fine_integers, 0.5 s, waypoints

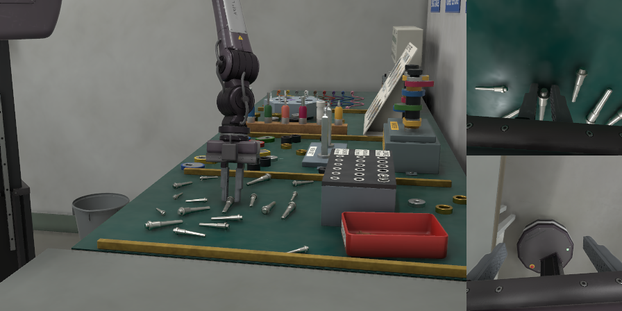R 404 -215 1004, 0 0 -100, -41 -91 0, 110. L 272 433 921, 18 -18 -97, 70 72 0, 17. Base. Camera 1348 -226 1311, -83 51 -23, 53 85 -1
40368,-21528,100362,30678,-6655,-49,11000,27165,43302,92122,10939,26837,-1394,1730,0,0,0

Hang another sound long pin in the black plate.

40363,-21567,100367,30680,-6655,-48,11000,27633,43636,93793,12026,26688,-86,0,3,10,-4
